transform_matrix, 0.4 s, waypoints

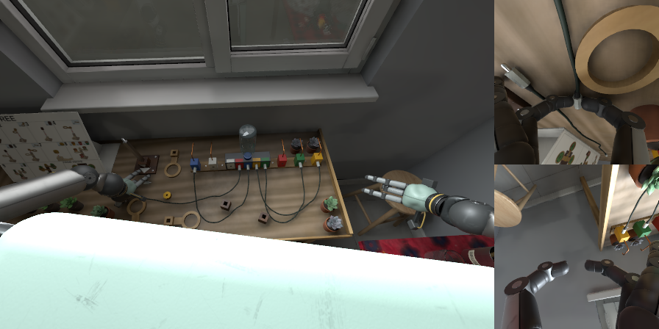R 429 -463 937, 62 12 -77, -3 99 13, 21, tips 0 -20 129, 23 102 129, 0 19 130, -23 103 129. L 346 550 762, 17 30 -94, -95 31 -8, 9, tips 0 15 128, 23 -102 129, 0 -11 130, -23 -103 129. Base. Camera 116 7 1556, 48 6 -87, 12 -99 0
right matrix: -0.780 -0.031 0.624 0.429 0.056 0.991 0.120 -0.463 -0.623 0.129 -0.772 0.937; gripper: 0.021; thumb: 0.000 -0.020 0.129; index: 0.023 0.102 0.129; middle: 0.000 0.019 0.130; ring: -0.023 0.103 0.129
left matrix: -0.262 -0.949 0.174 0.346 -0.903 0.305 0.304 0.550 -0.342 -0.077 -0.937 0.762; gripper: 0.009; thumb: 0.000 0.015 0.128; index: 0.023 -0.102 0.129; middle: 0.000 -0.011 0.130; ring: -0.023 -0.103 0.129
base: 0.000 0.000 0.000

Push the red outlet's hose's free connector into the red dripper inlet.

right matrix: -0.781 -0.031 0.624 0.429 0.056 0.991 0.120 -0.462 -0.622 0.129 -0.772 0.937
left matrix: -0.260 -0.949 0.179 0.347 -0.904 0.304 0.301 0.549 -0.340 -0.084 -0.937 0.757; gripper: 0.000; thumb: 0.000 -0.002 0.116; index: 0.023 -0.093 0.137; middle: 0.000 0.016 0.109; ring: -0.023 -0.093 0.137
